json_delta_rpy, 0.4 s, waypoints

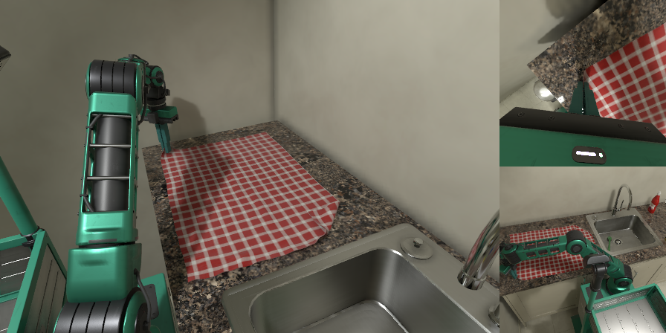R 460 631 939, 0 0 -100, 74 -67 0, 3. Camera 396 -430 1444, 30 81 -51, 92 -38 -5

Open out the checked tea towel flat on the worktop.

{"arm": {"position": {"x": 0.0, "y": 0.5, "z": -3.6}, "rotation": {"roll": 0.5, "pitch": 0.2, "yaw": 0.0}, "grip": 0.24}}
